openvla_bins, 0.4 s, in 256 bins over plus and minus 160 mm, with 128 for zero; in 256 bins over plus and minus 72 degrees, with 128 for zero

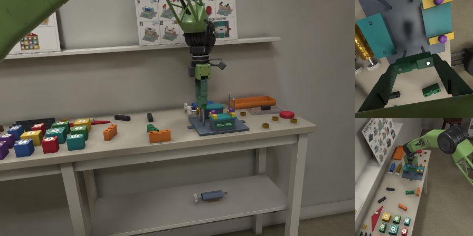R 91 -70 1053, 5 95 31, 17 30 -94, 73. Base. Camera 382, -5 -95 -32

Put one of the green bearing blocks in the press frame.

130 171 142 128 128 128 156 128 128 128
